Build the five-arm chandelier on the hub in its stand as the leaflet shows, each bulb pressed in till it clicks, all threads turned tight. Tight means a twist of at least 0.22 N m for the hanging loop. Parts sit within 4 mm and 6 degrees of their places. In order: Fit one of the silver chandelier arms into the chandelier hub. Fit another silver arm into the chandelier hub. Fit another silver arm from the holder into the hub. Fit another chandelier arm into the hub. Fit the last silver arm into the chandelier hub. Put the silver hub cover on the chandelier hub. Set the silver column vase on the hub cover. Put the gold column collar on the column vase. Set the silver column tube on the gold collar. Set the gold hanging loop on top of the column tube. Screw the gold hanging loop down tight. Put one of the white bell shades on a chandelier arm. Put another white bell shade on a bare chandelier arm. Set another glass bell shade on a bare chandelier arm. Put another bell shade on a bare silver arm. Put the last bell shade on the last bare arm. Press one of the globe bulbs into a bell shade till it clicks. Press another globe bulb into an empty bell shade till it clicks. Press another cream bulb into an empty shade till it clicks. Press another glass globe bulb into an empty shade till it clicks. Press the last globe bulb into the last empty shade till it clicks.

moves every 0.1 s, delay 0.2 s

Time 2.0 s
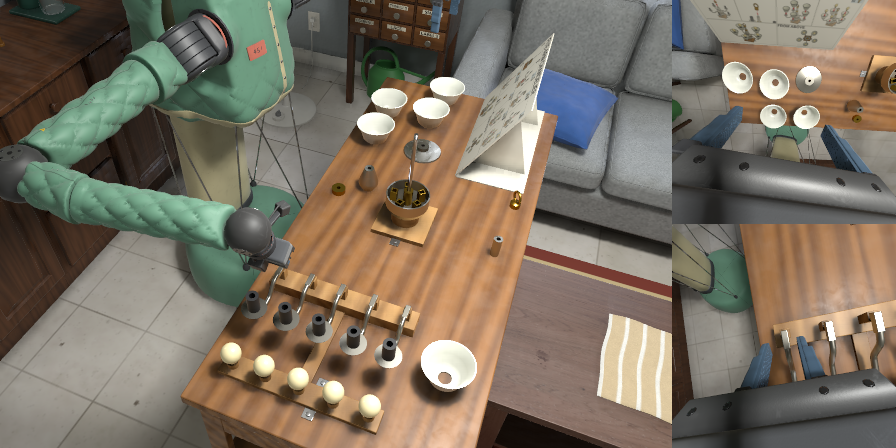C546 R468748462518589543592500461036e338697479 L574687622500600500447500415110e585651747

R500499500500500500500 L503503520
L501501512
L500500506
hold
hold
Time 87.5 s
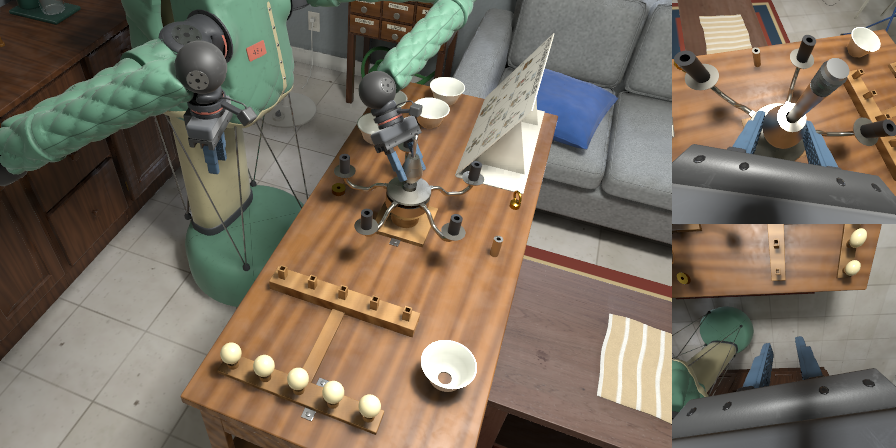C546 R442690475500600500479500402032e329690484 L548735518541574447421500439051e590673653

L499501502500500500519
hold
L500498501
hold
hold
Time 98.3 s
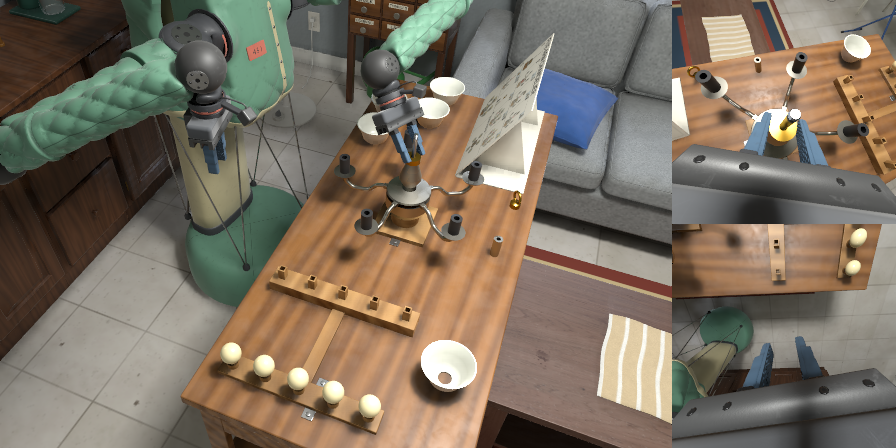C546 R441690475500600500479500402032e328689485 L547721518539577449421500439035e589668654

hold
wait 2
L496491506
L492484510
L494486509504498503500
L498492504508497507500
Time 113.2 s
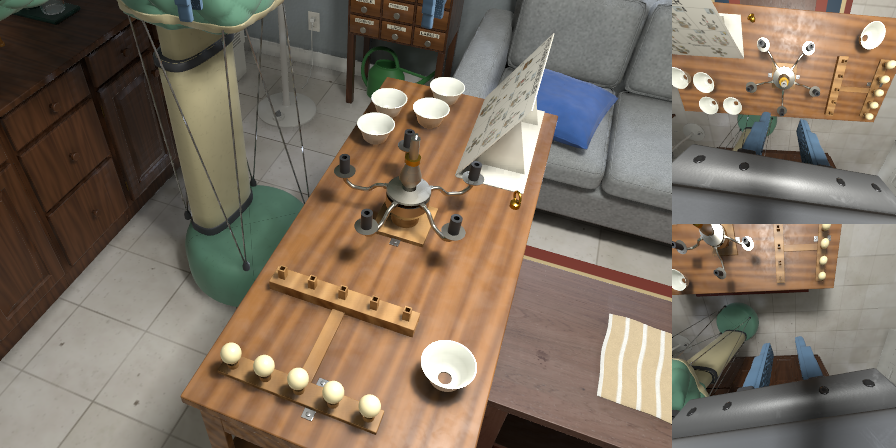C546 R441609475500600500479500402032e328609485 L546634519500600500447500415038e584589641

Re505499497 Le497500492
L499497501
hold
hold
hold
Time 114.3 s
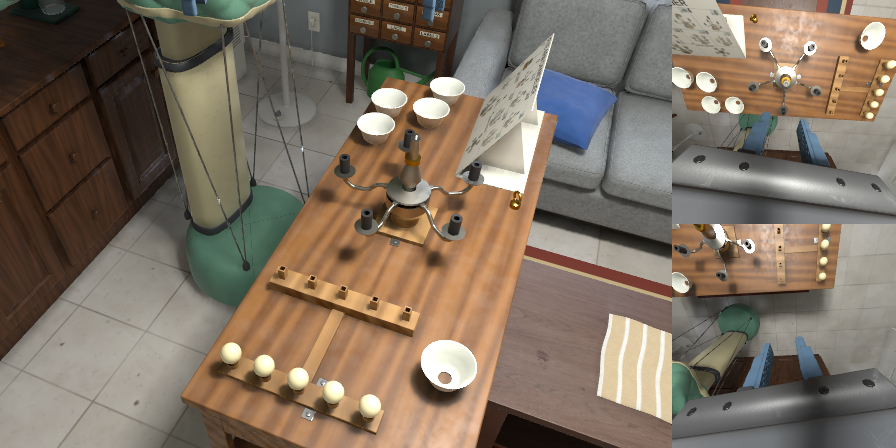C546 R446610476500600500477500403032e333609482 L547634523500600500447500415038e587589647

R543530514500508500500 L511522549
R543531514500508500500 L511522550
R542531513500507500500 L510522549e513514539
R542532513500507499500 L510522550e511512540
R542531513500507499500 L510521548
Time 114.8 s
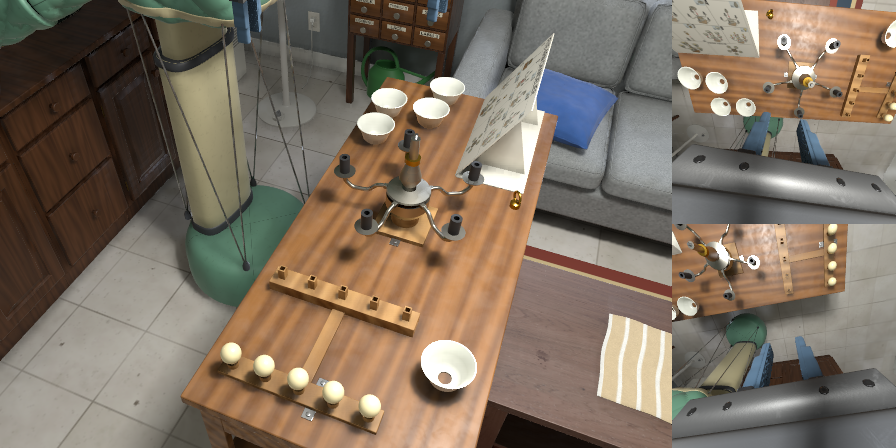C546 R468627481499600500464500407032e353619472 L554647547500600500447500415038e596596670

R542531514500508500500 L510522549
R544532514500508500500 L511523550
R544531514499507499500e545517492 L512524550
R543531514499507499500e542511494 L511523549
R543530513499508500500e547517496 L511523549
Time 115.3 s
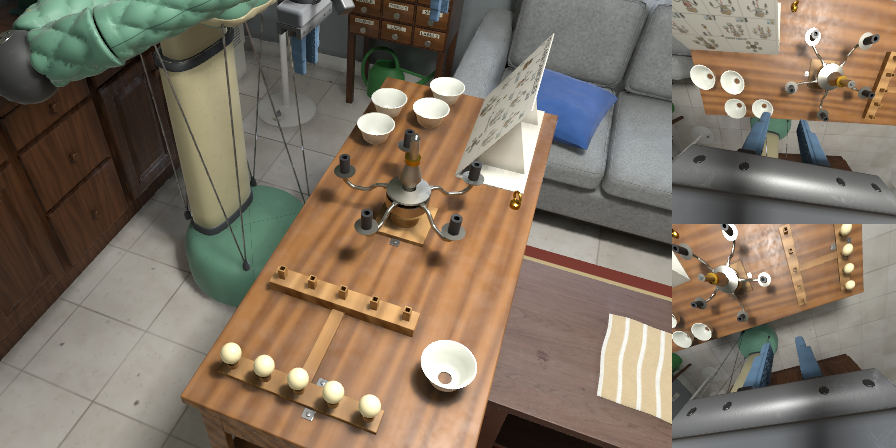C546 R491645487500600501452500412032e375631466 L560659572500600500447500415038e601603695

R543531513500508500500e548522498 L510522549
R543532513500508499500 L511522549
R543532513500508499504 L511523549
R543531513500508500500 L511523548e493513547
R542531513499507500500 L511522548e490511545
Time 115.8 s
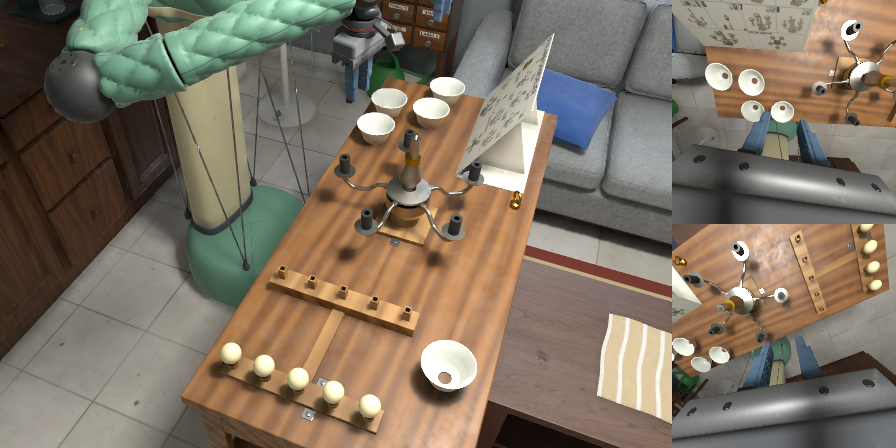C546 R515663493500600500439500421032e398640465 L567672598500600500447500415038e600611723

R542531513499507499500 L511521547e489512545
R542533513500508499500 L509521545e488512542
R543529512500508499500 L508516539
R541533512499508500500 L507515532
R541532511499508500500 L505510523
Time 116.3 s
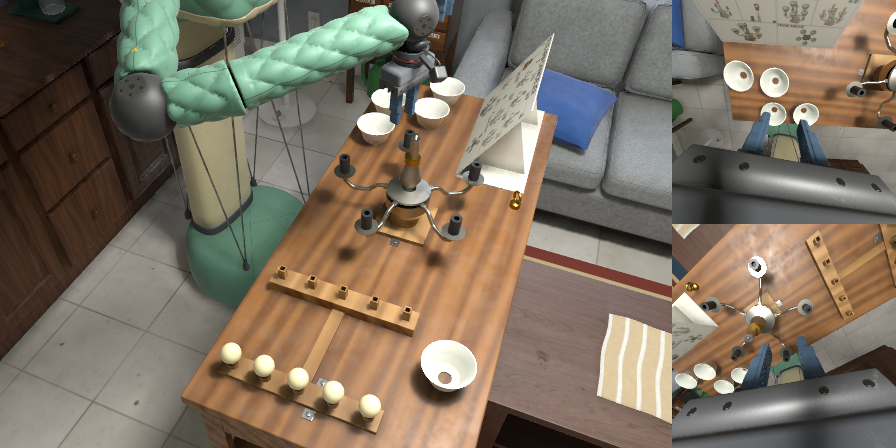C546 R539681499500600500428500430036e420651469 L573685622500600500447500415038e593615748

R541534512500508499500 L503507516
R540533513500507499500
R540533513500507499500 L499499502
R540534514499508499500
R539534515499508499500
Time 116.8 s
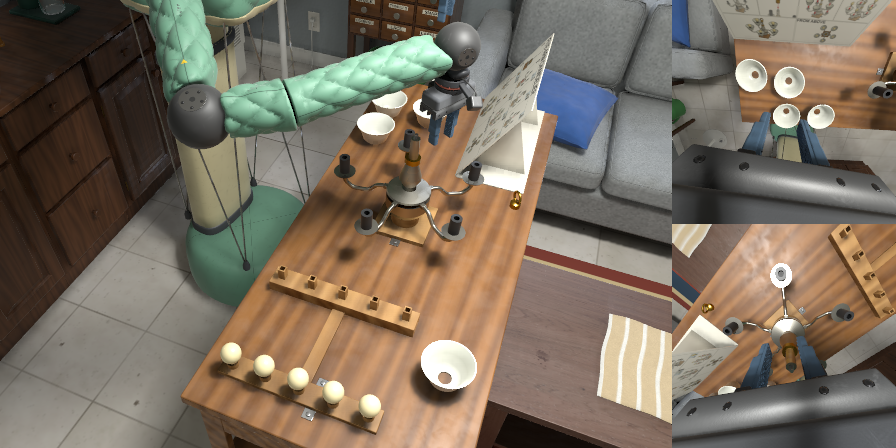C546 R562699506499600500419500441036e441661478 L576690631500600500447500415038e590617756

R538532517500507499500
R539533518500507499500
R538534518500507500500
R538535518500507499500
R537535518500507499500
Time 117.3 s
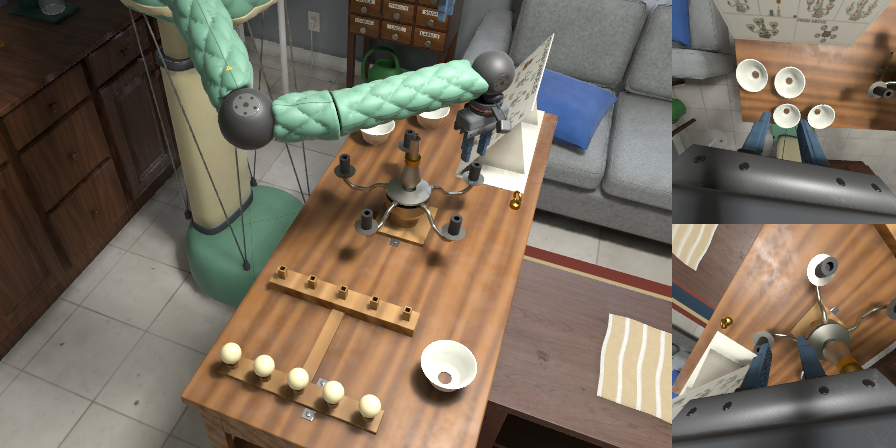C546 R584718514499600500412499453036e461670490 L576689632500600500447500415038e590617756

R537534518499507499500
R536533519499507499500
R536533519500507499500
R535534519500507499500
R533532518499506499500
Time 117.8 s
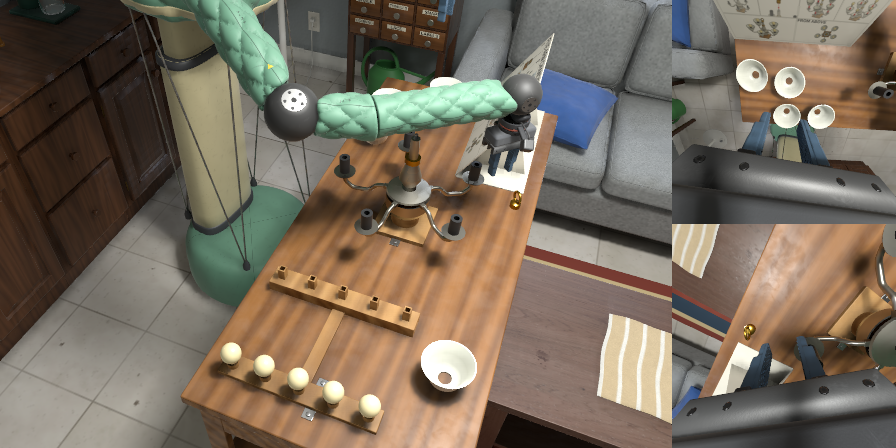C546 R605738524499600500406499465036e481676507 L576689632500600500447500415038e590617756

R528529516500506499500
R522524513500505499500
R514518507500503499500
R508512505500502499500
R503505501
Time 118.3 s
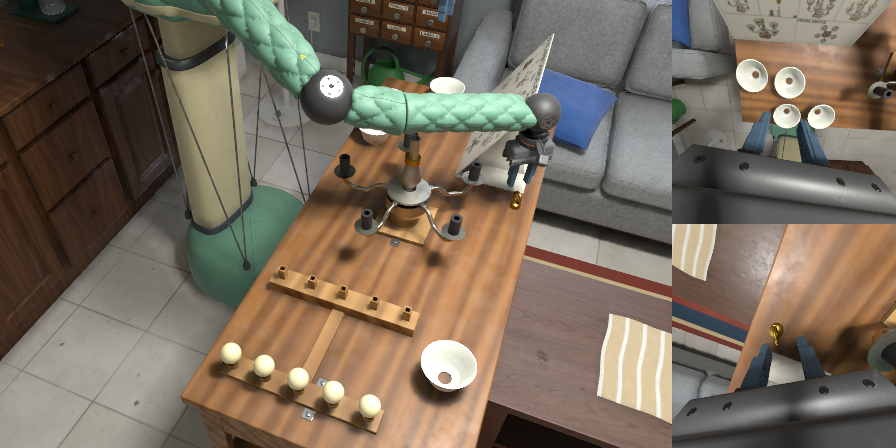C546 R621754533499600500403499475036e495679524 L576690632500600500447500415038e590617755

R500500501
hold
hold
hold
hold
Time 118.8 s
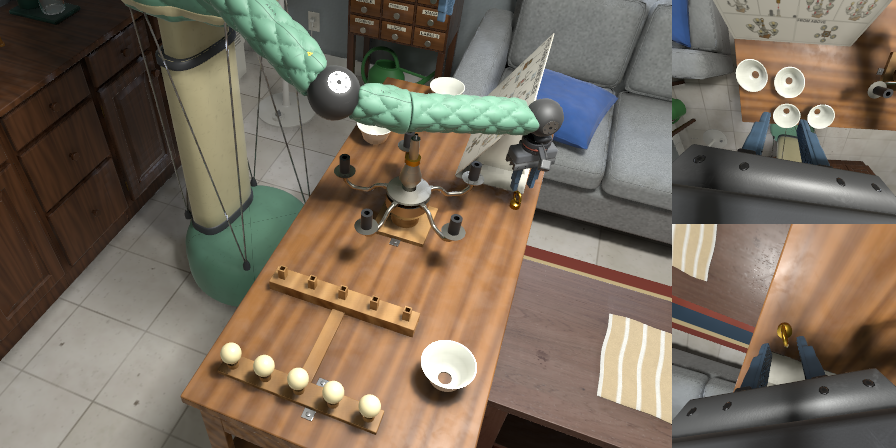C546 R622757534500600500403500476036e496679526 L576689631500600500447500415038e590617756

L498499498
R498497499
hold
L498498499
hold
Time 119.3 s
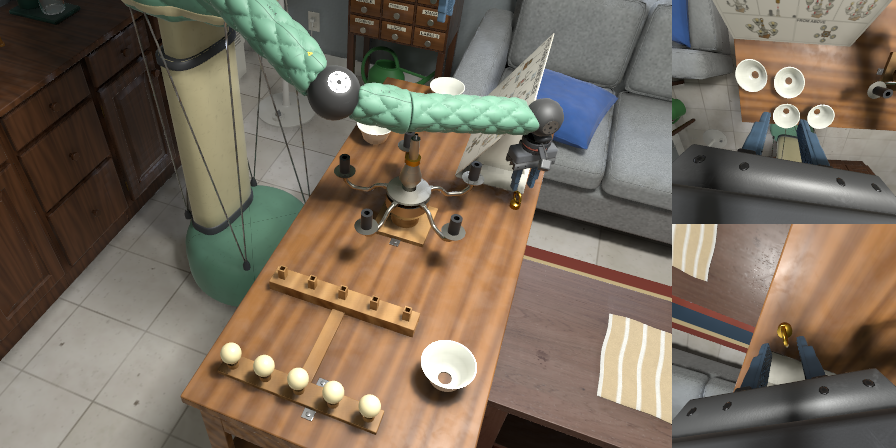C546 R622757533500600500403500476036e496679526 L576690631500600500447500415038e590617755

hold
Re512494510 L498499500
Re514486506
Re515479503
Re515477502
Re516477503
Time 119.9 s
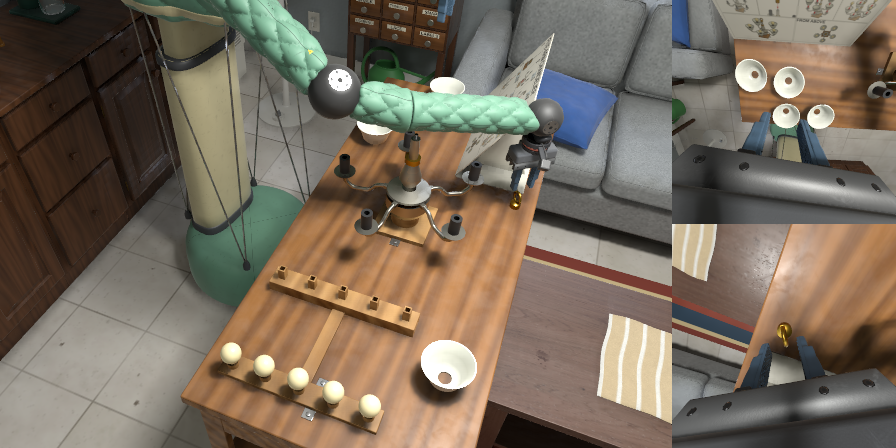C546 R622757534500600500403500476036e497674523 L576690631500600500447500415038e590617755

Re517479506
Re517480508
R498498500e518482510
R498498500500500500500e517481511
Re516482512
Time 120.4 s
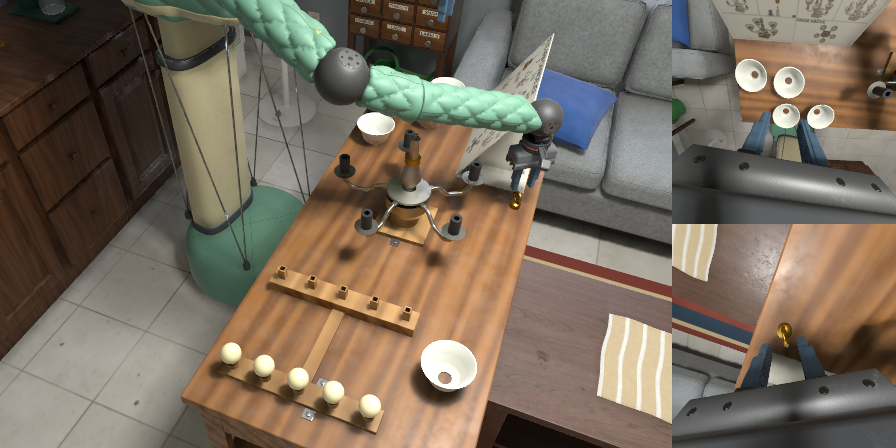C546 R622757533500600500403500476036e501661519 L576690631500600500447500415038e590617755

hold
hold
hold
hold
hold
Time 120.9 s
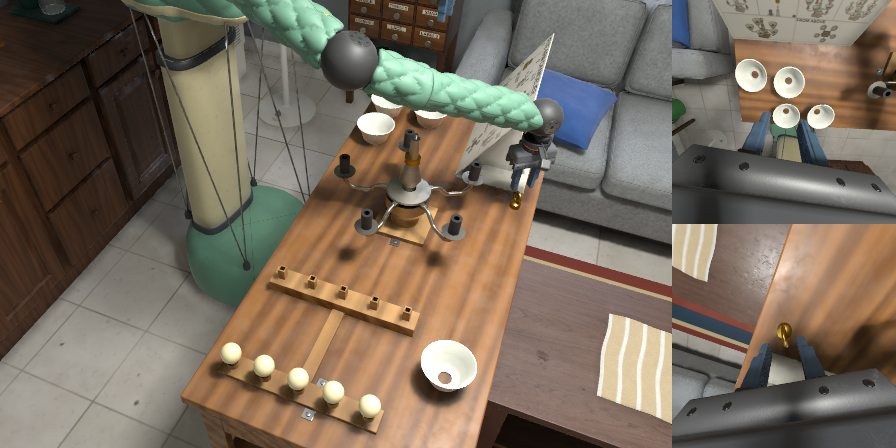C546 R622757533500600500403500476036e503655518 L576690631500600500447500415038e590617755

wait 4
R498506500500501500500
R498515501
R498521502500501500500
R498521501
R497519501
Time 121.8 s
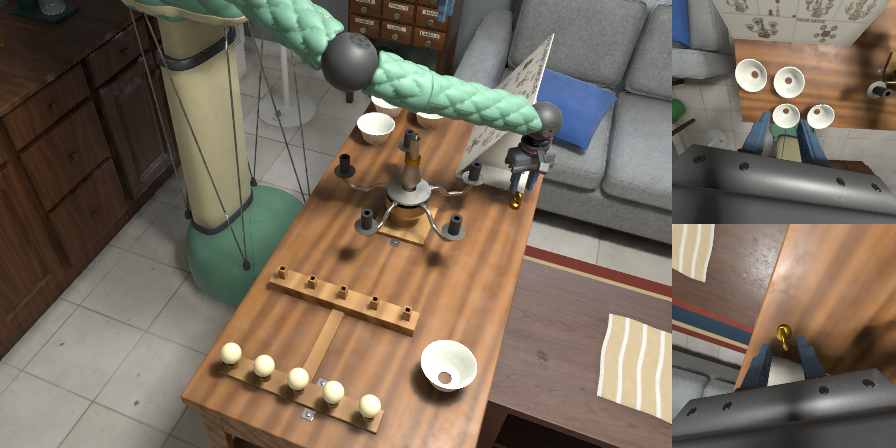C546 R622761534500600500403500477036e504659522 L576690631500600500447500415038e590617755

R498512499
R498505500
hold
hold
hold
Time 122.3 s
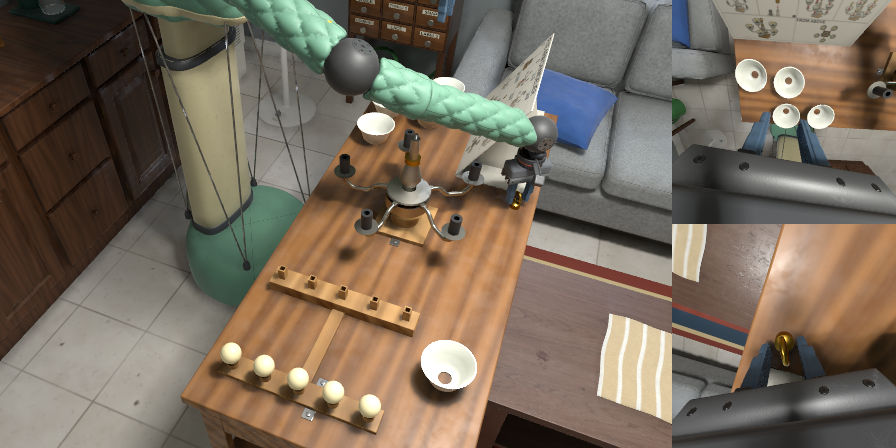C546 R622769534500600500402500478036e505662525 L576690631500600500447500415038e590617755

R498498500500500500464
hold
hold
hold
hold
hold
